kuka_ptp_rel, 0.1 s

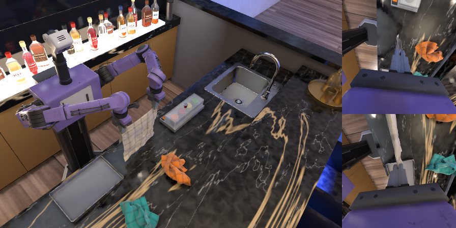R joints 129 7 73 71 92 115 -69, 491 19 287, 0 0 -100, 100 0 0, 3. L joints 136 49 66 92 75 126 85, 492 258 289, 0 0 -100, 100 0 0, 3. Torso joints 801. Base. Camera 1121 -455 1261, -40 55 -73, 75 65 8

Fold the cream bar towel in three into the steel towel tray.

R: PTP_REL {A1 1.01, A2 2.40, A3 -0.21, A4 2.07, A5 -0.12, A6 0.54, A7 -0.66}
R: GRIP(0.0)
L: PTP_REL {A1 -0.05, A2 -1.84, A3 0.93, A4 -0.70, A5 0.72, A6 0.38, A7 1.13}
L: GRIP(5.1)
